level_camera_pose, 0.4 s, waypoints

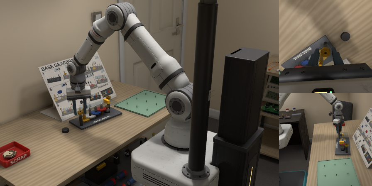R -288 662 1405, 1 100 -1, -97 0 -25, 35. Base. Camera 1511, 0 37 93, 100 0 0
R428666601501600499403500475035 B500500500

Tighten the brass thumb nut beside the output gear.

R428666601501600500408501460000
